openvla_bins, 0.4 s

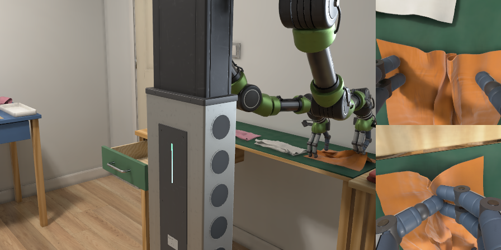R 700 105 1640, -1 97 23, -79 14 -60, 0, tips 0 -3 140, 12 6 143, -12 7 144. L 574 113 1776, 6 96 28, 75 -23 62, 87, tips 0 54 145, 12 -53 146, -12 -47 147. Base. Camera 1337, 0 -97 -24

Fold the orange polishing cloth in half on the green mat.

128 128 128 128 128 128 0 128 128 128 128 128 128 128 128 128 121 130 122 128 128 128 188 128 128 128 128 128 128 128 125 127 128 128 128
